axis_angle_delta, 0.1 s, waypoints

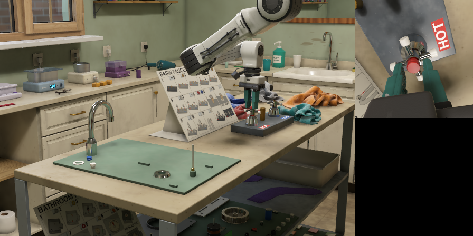R 463 -420 117, 0 0 -100, -86 51 0, 26. Base. Camera 190 1589 529, 27 -94 -23, -96 -28 0

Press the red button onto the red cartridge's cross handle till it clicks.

position: 0.0 0.0 0.0; rotation: -0.76 -0.65 -0.01 0.1; gripper: 3.0
base: 0.0 0.0 0.0
